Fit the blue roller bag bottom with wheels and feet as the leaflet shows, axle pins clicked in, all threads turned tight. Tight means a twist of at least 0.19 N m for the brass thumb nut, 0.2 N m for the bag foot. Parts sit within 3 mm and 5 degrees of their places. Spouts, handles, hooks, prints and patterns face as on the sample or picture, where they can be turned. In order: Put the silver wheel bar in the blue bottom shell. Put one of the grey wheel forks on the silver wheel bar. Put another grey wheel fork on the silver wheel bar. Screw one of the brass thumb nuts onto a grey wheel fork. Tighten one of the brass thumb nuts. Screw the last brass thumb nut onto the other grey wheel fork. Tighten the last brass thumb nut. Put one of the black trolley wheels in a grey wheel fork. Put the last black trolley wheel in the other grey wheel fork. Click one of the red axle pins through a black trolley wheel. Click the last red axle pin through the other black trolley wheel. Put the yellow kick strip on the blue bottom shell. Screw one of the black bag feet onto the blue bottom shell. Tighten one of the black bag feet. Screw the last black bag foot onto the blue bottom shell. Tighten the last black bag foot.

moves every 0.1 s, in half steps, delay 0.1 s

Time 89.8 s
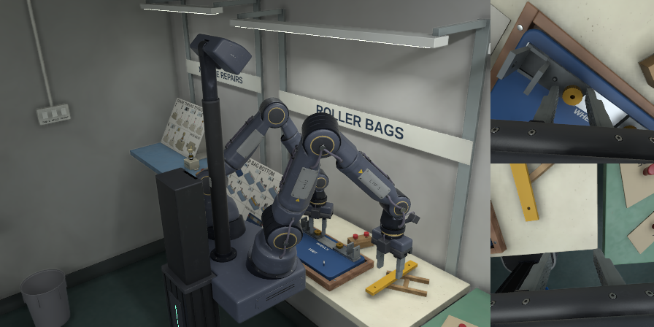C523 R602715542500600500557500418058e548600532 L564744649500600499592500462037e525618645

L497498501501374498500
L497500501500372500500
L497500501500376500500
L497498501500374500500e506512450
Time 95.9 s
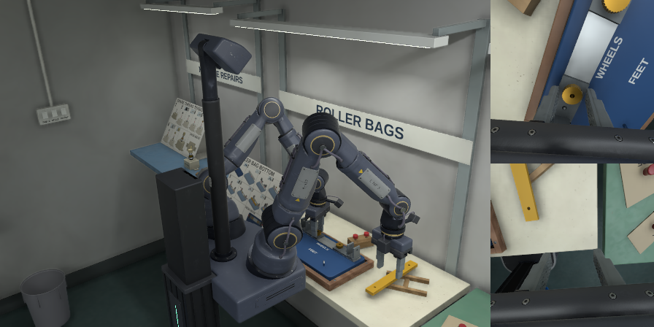C523 R602715542500600500557500418058e548600532 L564744649500600500446500416037e522622667

L498498499500380500500
L497498501500384500500
L497498501500384500500
L497500501502382501500e507494457
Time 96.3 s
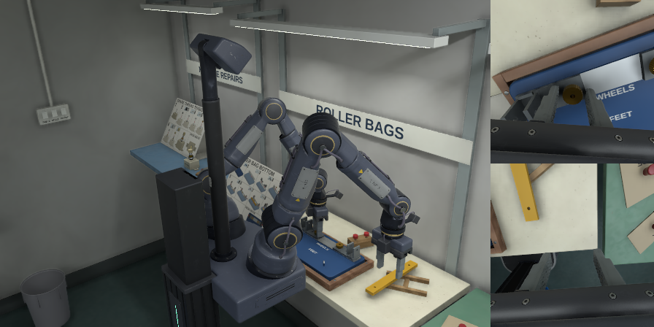C523 R602715542500600500557500418058e548600532 L564744649500600500528500404037e523619658

L497500501502382501500
L497500501500382500500
L497498501501382498500
L497498501500380500500
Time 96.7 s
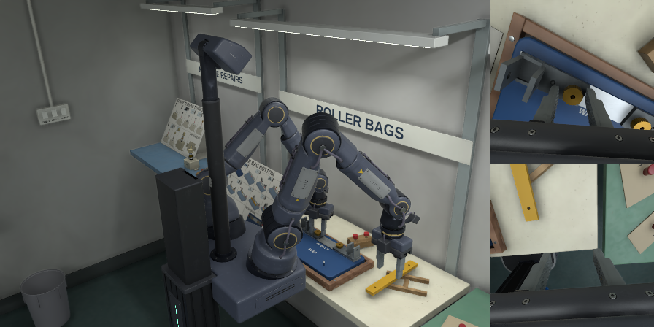C523 R602715542500600500557500418058e548600532 L564744649500600499589500455037e524618649

L498498499500388500479
L498500499500430500500
L497500501
L496498502500496500500
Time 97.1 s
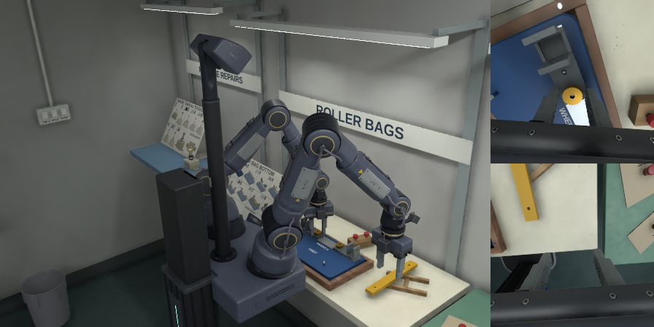C523 R602715542500600500557500418058e548600532 L564744649500600500599500517034e525618640

hold
hold
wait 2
L497498501500546500500
L497498501500592500500
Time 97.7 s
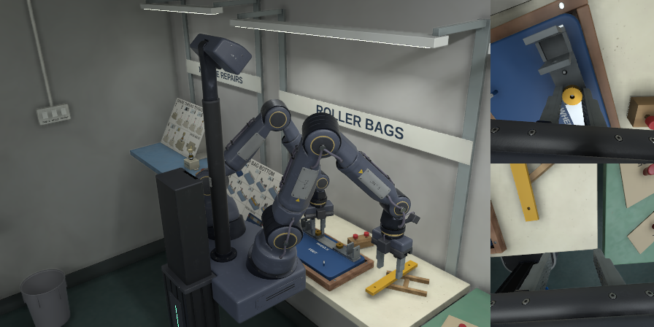C523 R602715542500600500557500418058e548600532 L564744649500600499598500517026e525618640

L496498502500616500500
L496498502500616500500
L496498502500616500500
L496498502500616500500
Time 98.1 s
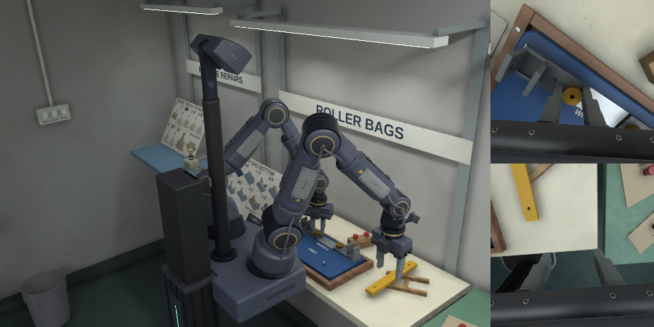C523 R602715542500600500557500418058e548600532 L564744649500600500586500449026e524618648

L496498502498618499500
L497498501498618499500
L497498501500618500500
L497498501500614500500
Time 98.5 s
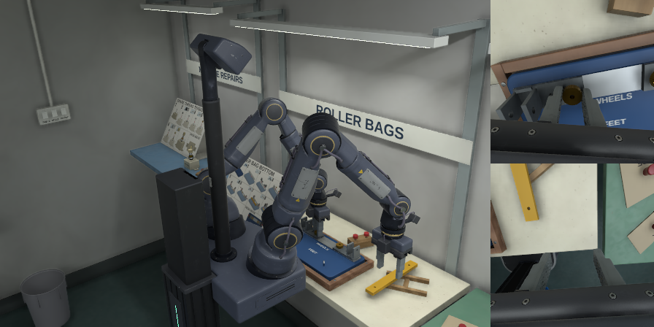C523 R602715542500600500557500418058e548600532 L564744649500600500522500402026e523619657

L497498501500614500500
L496498502500618500500
L496498502500618500500
L497498501499614502500
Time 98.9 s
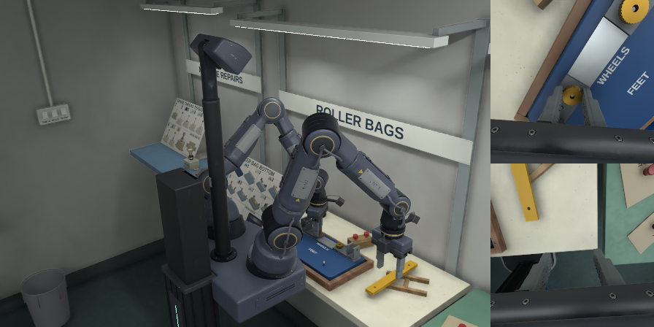C523 R602715542500600500557500418058e548600532 L564744649500600500443500418026e522622666

L497498501499614502500
L497498501500614500500
L497498501500616500500
L497498501500618500500
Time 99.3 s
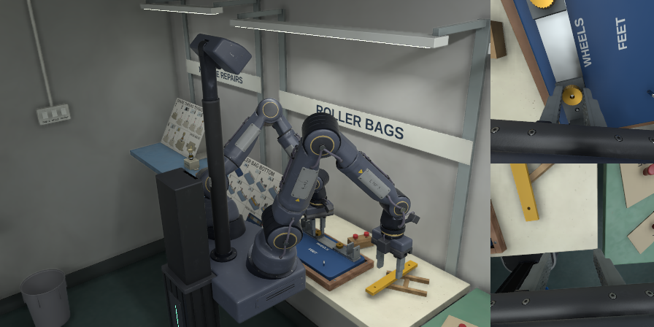C523 R602715542500600500557500418058e548600532 L564744649500600501401500483026e520626675

L497498501500616500500
L497498501500616500500
L497498501500616500500
L496498500499612502500
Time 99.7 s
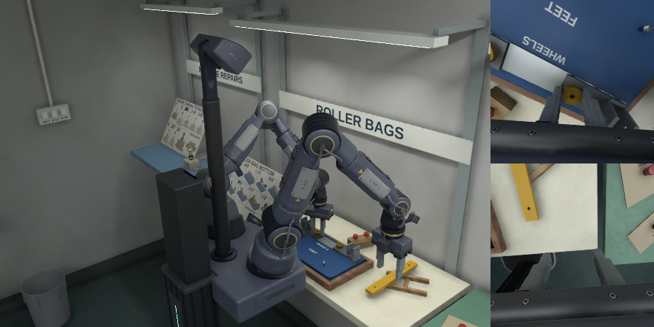C523 R602715542500600500557500418058e548600532 L564744649500600501420500560027e519630682

L496500500499574502500e495524527
L495500501500532500500
hold
hold
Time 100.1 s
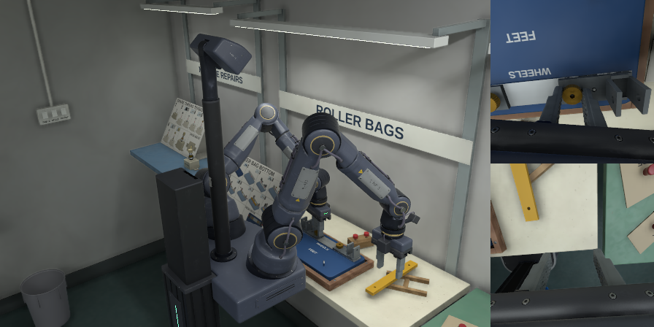C523 R602715542500600500557500418058e548600532 L564744649500600500460500592027e518634687

L496500500500532500500
L496500500500556500500
L497500501500546500500
L497500501500520500500
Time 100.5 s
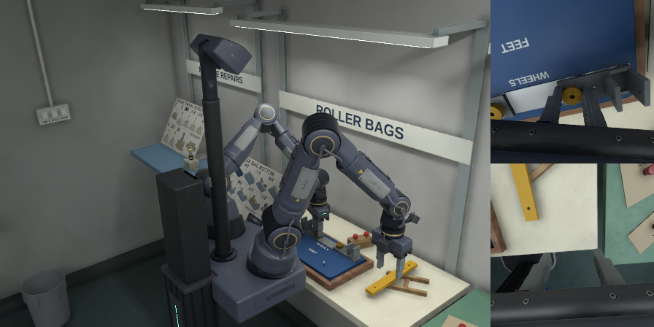C523 R602715542500600500557500418058e548600532 L564744649501600500473500596027e518635688

hold
hold
L497500501500502500520
hold
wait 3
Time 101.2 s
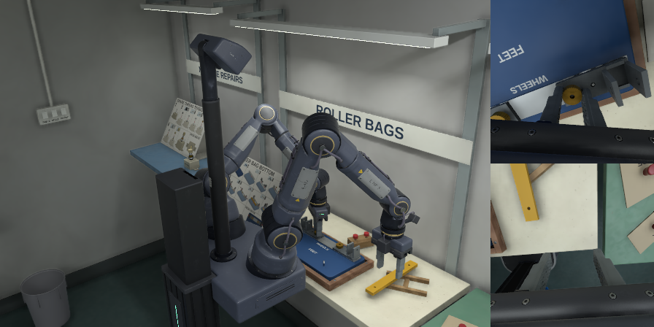C523 R602715542500600500557500418058e548600532 L564744649500600500486500599026e518636688

hold
hold
hold
L497498501
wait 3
L498476499
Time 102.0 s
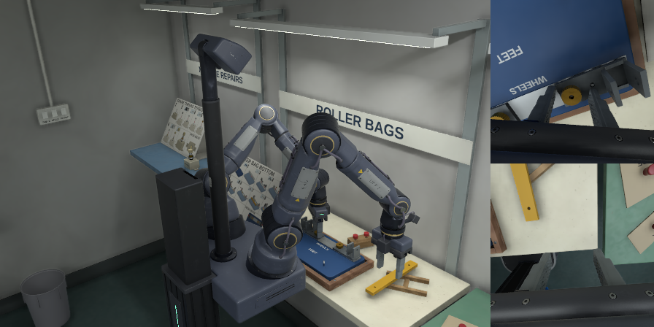C523 R602715543500600500557500418058e548600532 L564744649500600500487500599046e518636689

L499450502501496498535
L509424517511478490500
L521414538522456483500
L539424568528440477500
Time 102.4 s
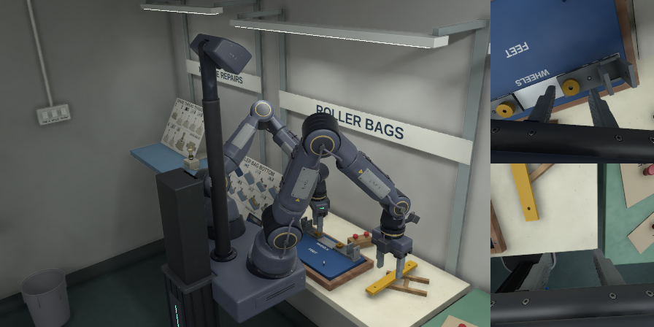C523 R602715543500600500557500418058e548600532 L565736650503600503482498598052e514630687

L549448593529436478500
L548474610529436478500
L540492617531438476500
L521510620532438475500e523510488
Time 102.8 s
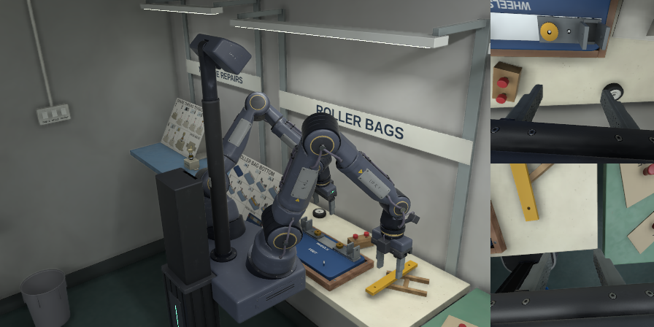C523 R602715542500600500557500418058e548600532 L574724668512596526440486579081e511621680

L510524620532436475500
L497538622531436476500
L489548615531436476500
L485560607531436476500
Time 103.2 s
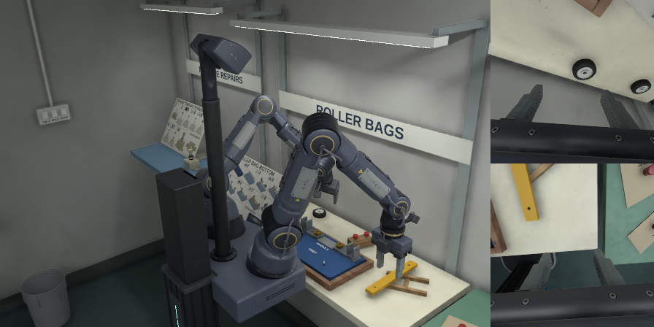C523 R602715543500600500557500418058e548600532 L577728692510586551410486542081e517624678

L484568589531440476500
L487578557526450480500
L490574524517466487500
L494548506509484493500
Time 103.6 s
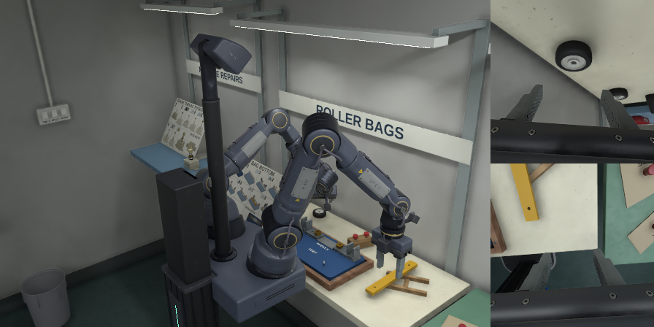C523 R602715543500600500557500418058e548600532 L575742710497573568400497499081e528637676

hold
L497502498
hold
L498504499
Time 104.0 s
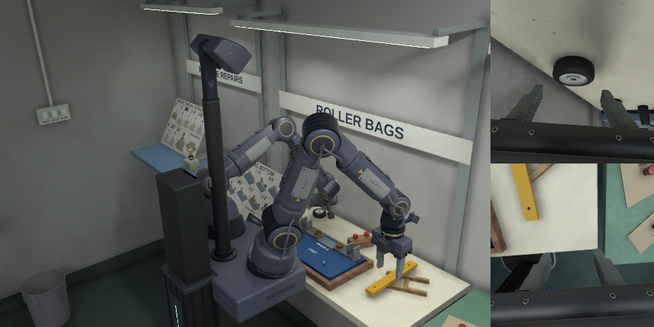C523 R602715542500600500557500418058e548600532 L575748711494570571400500491081e532643675

L498516499
L498528499498498499500
L498530499
L497524501e505522508
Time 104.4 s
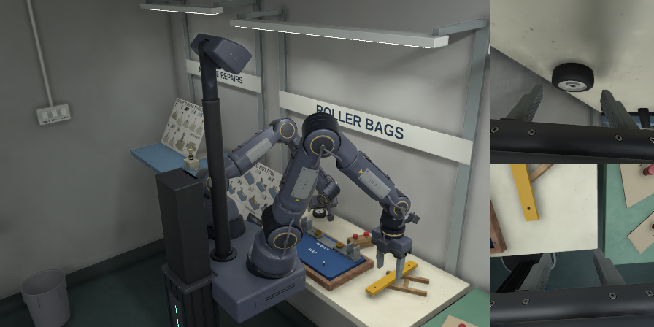C523 R602715542500600500557500418058e548600532 L575751711494571571400500491081e534645675

L496516500
L497510501
L500504500
hold
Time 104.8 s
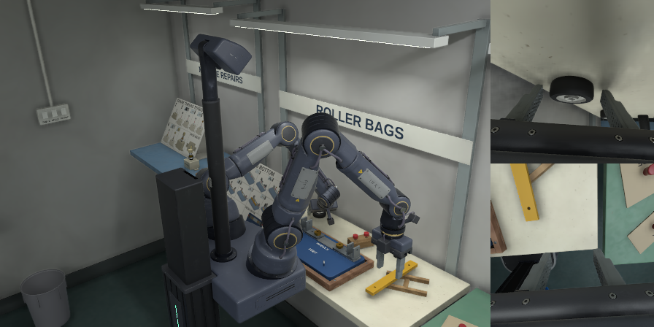C523 R602715543500600500557500418058e548600532 L575755711494571570400500491081e534648676

hold
L497498501500500500466
hold
hold
hold
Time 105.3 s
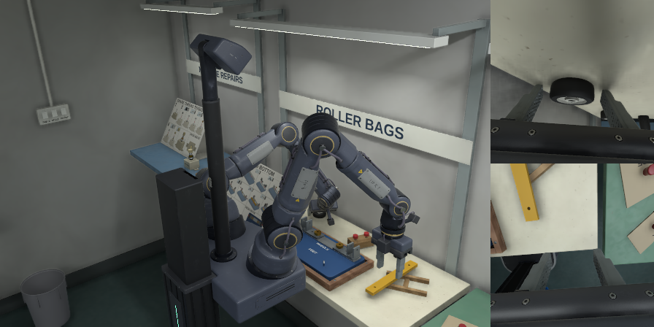C523 R602715542500600500557500418058e548600532 L575755711494571570400500491075e535649675

hold
hold
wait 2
L498476499
L499454495498500499500
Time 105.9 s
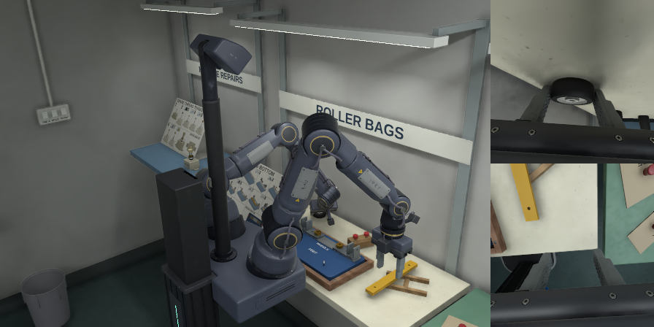C523 R602715542500600500557500418058e548600532 L575755711494571570400500491058e535649675

L501436471485496493500
L505436440469492489500
L511446411457488486500
L515462390449486484500
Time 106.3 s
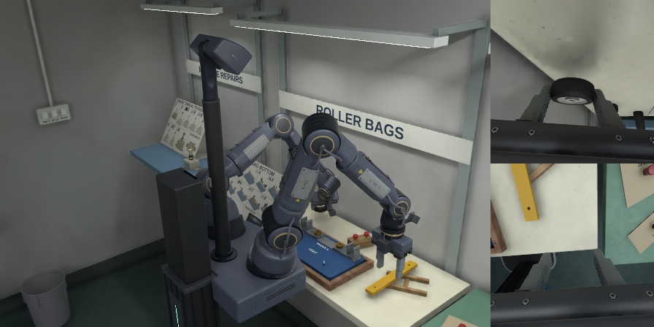C523 R602715542500600500557500418058e548600532 L575744705495578563401503488058e529639677

L515474381449486481500
L516474377449486481500e465482528
L515474374446486482500
L517474375446486482500
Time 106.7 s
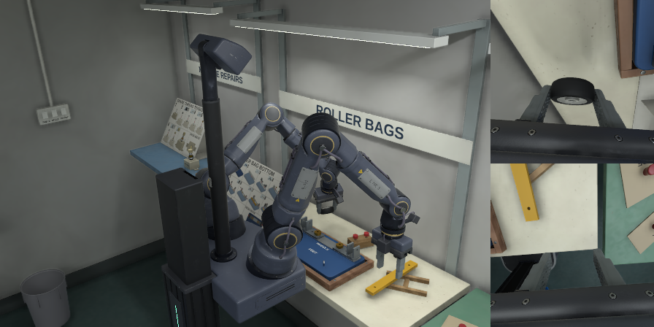C523 R602715542500600500557500418058e548600532 L579738681501595532403509477058e521631681

L518474376449486481500
L519472374449484481500
L518470376446484482500
L519466374444486480500
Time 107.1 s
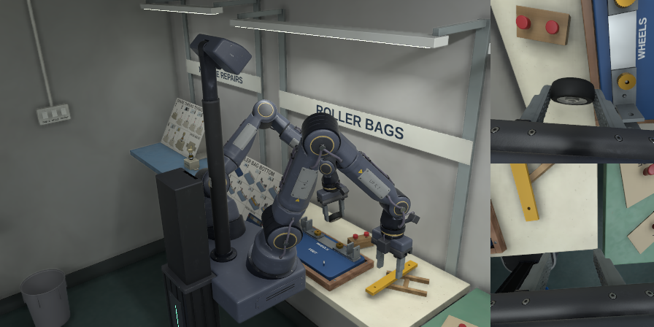C523 R602715542500600500557500418058e548600532 L583733656513599498407511464058e516631685

L518466376447486480500
L519466374447486480500
L518468376446486482500
L517474382448486483500
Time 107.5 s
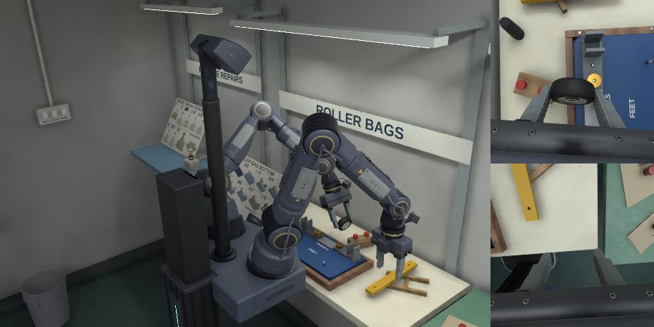C523 R602715543500600500557500418058e548600532 L587727634526591468412508452058e515633689

L512498409460488485500
L508518440471492490500
L502522469484496495500
L500508488
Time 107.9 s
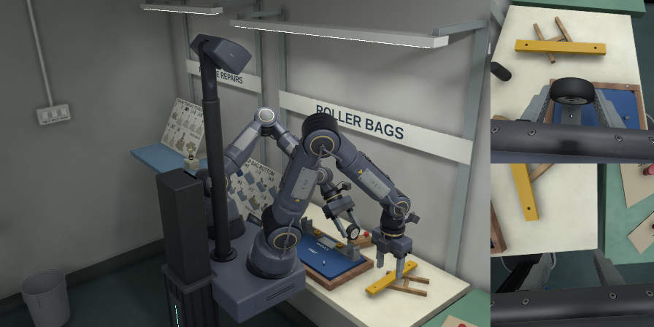C523 R602715542500600500557500418058e548600532 L590725612539573444418501443058e519641691

hold
hold
L497506501
L497514501
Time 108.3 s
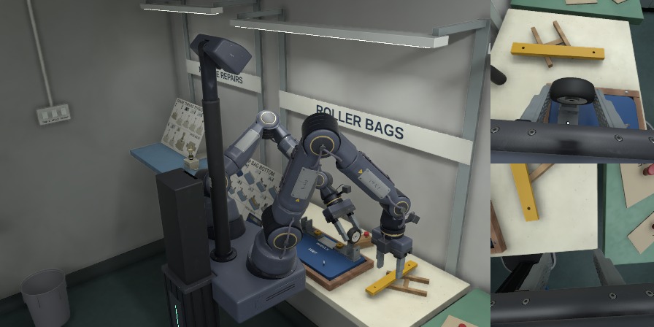C523 R602715542500600500557500418058e548600532 L591726611540571442418500443058e520643691

L498516499
L497514501
L497514501
L497514501
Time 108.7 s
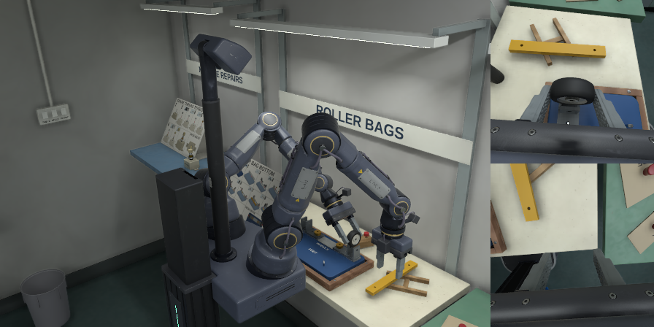C523 R602715542500600500557500418058e548600532 L591729610540571442418499443058e521645691

hold
hold
L497498501
hold
L497502501
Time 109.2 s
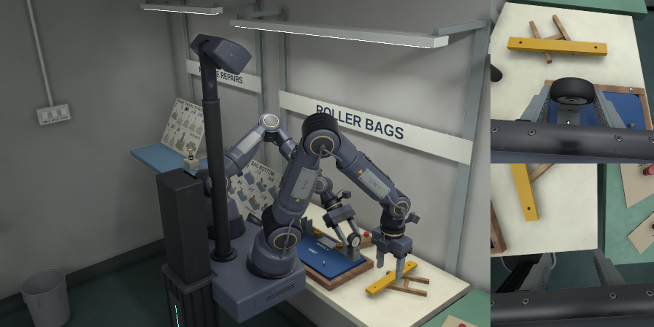C523 R602715542500600500557500418058e548600532 L591731610540571442418499443058e522646691

L497512501
L497526501
L497532501
L497532501
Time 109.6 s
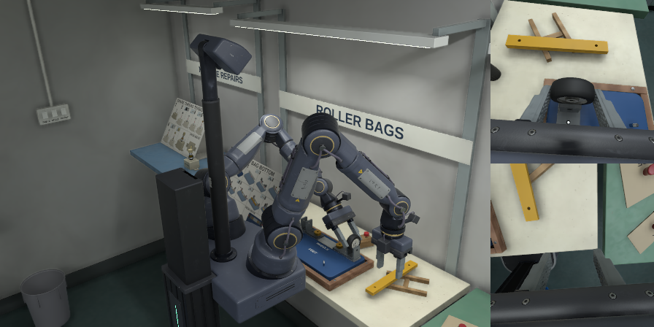C523 R602715542500600500557500418058e548600532 L591734611540571442418500443058e523648691

L498522499
L497514501500500500519
L497506501
hold
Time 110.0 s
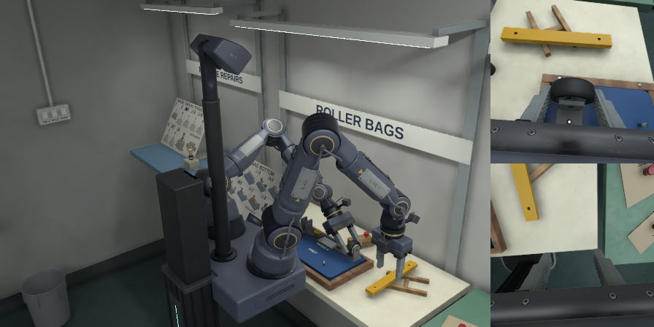C523 R602715542500600500557500418058e548600532 L591739610540571442418499443058e524651691

hold
hold
hold
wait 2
L493478508
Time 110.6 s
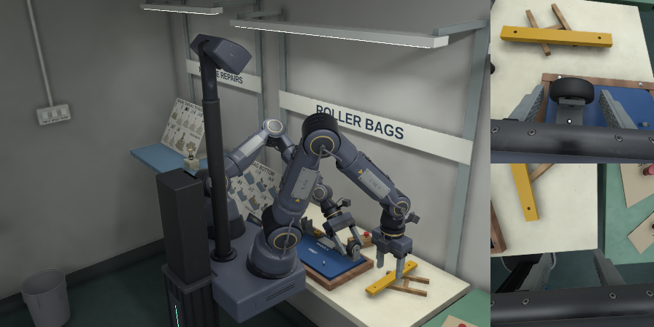C523 R602715542500600500557500418058e548600532 L591740611540571442418499443077e525651691

L487456518502500501504
L477440538507500504500
L470440559514500508500e444448523
L463460585521500515500
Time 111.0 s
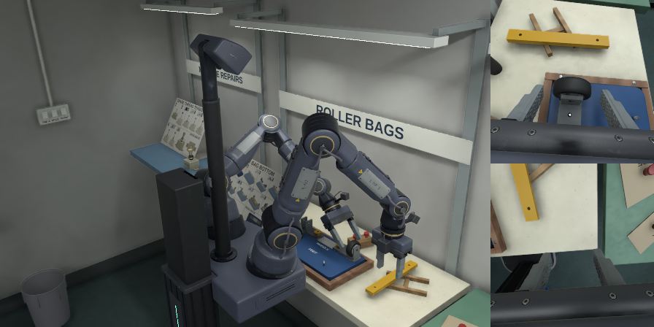C523 R602715542500600500557500418058e548600532 L589732614539573443418500443081e520645693

L459484604528500519500
L457500614530500520500
L456508616530502520500
L458510617529500522500
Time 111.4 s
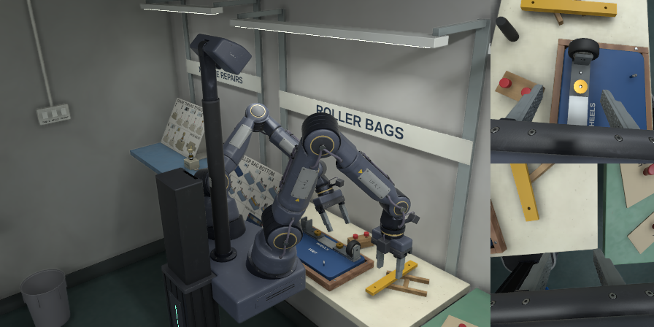C523 R602715543500600500557500418058e548600532 L581727634530586458418500443081e508636696

L461508616531500523500
L461504619532500521500
L464504618532500521500
L462510622532500521500e491492499
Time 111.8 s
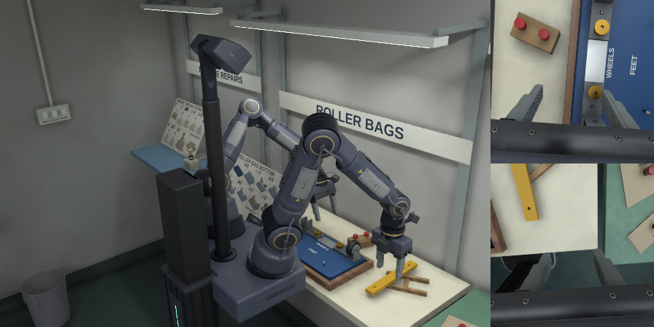C523 R602715543500600500557500418058e548600532 L573729658516596476418500443081e502630696

L462516617532500521500
L459522615532500521500
L455524613532500521500
L452526611532502521500
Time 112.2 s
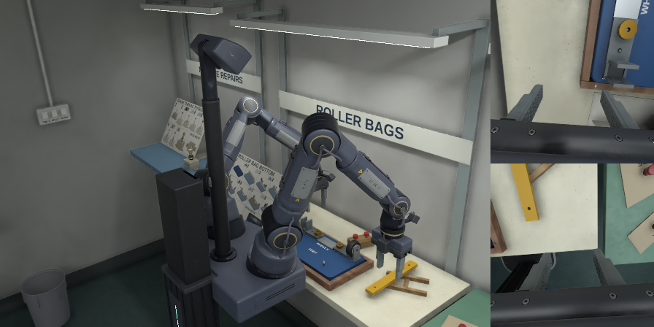C523 R602715543500600500557500418058e548600532 L566732682501600498418500442081e501629696

L452526611532502521500
L454522612532500521500
L455516613530500520500e513518505
L455512613530500520500e514522508
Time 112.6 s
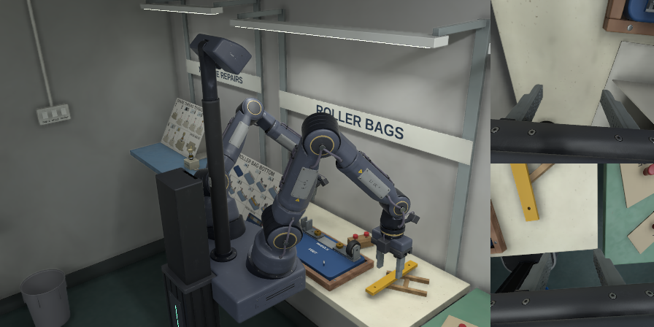C523 R602715543500600500557500418058e548600532 L556737705486597519418500443081e504631696

L455512613532500521500e519526507
L459510615532500521500
L459508615532500521500
L459510615533500520500
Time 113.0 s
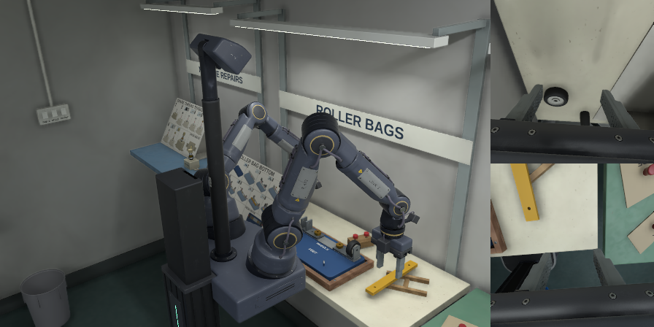C523 R602715543500600500557500418058e548600532 L548740728472588539418499443081e507635697

L461516605531500519500
L470532582523500516500
L478544557516502512500
L489532526509502505500
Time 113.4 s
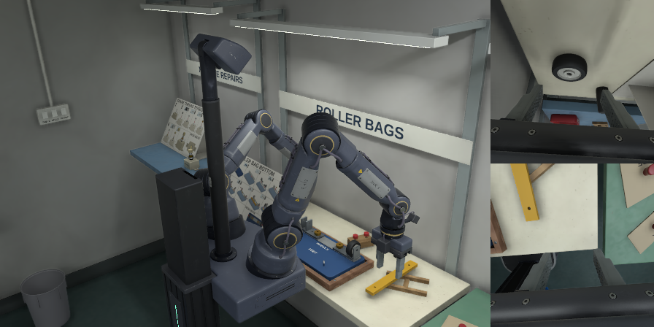C523 R602715543500600500557500418058e548600532 L540744750461574555418500442081e512644699

L496512507
hold
hold
hold
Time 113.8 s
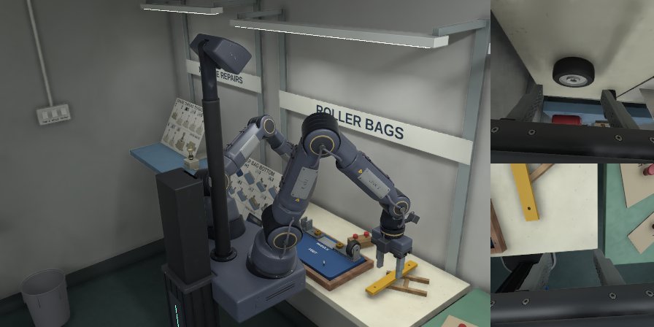C523 R602715543500600500557500418058e548600532 L539748753460571558418500443081e514648699

hold
hold
L499498497
hold
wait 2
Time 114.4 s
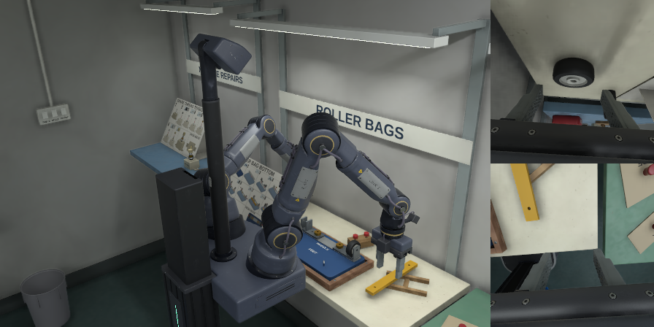C523 R602715543500600500557500418058e548600532 L539748753460571558418500443081e514648699

L498516499
L498530499
L498532499
L498522499
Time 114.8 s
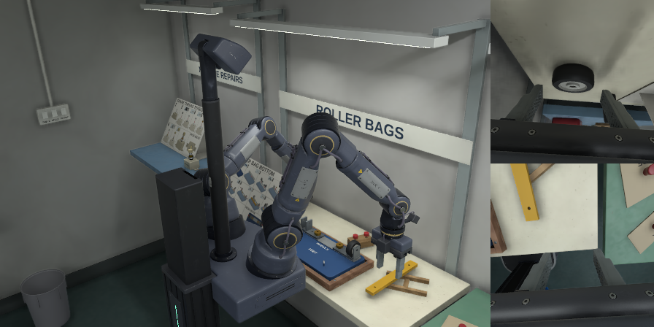C523 R602715543500600500557500418058e548600532 L539751753460571558418500443081e515650699

L498514499
L498510499e499512506
hold
hold
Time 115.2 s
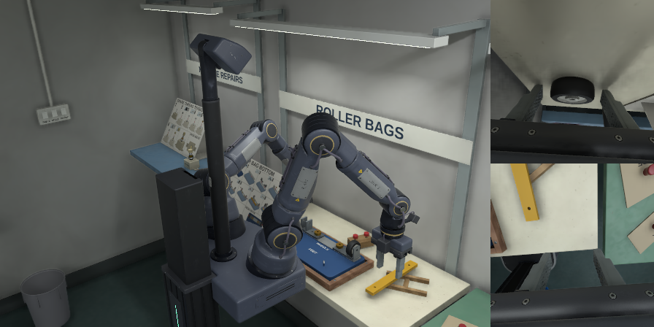C523 R602715543500600500557500418058e548600532 L539755753460571558418500443081e516653700

hold
L498500499500500500467
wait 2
L497498501
hold
